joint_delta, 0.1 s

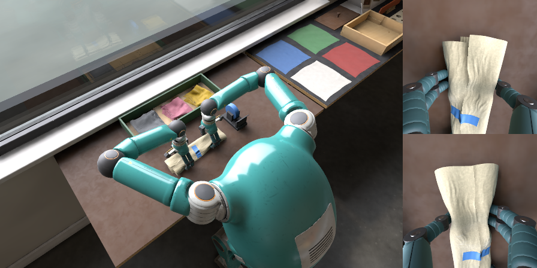R joints 102 51 -75 117 -97 85 86, 420 -70 20, -1 0 -100, -100 -3 1, 55, tips 0 -35 144, 12 38 146, -12 36 146. L joints 112 58 -90 121 -93 73 89, 412 98 20, -1 -1 -100, 100 3 -1, 78, tips 0 48 145, 12 -47 147, -12 -47 147. Torso joints 375. Base. Camera -185 440 1119, 48 -37 -80, -63 -78 -2

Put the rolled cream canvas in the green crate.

R500500500500500500500493t500502501i500495500m500497500 L500500500500500500500498t500499500i500501500m500501500 B500500500
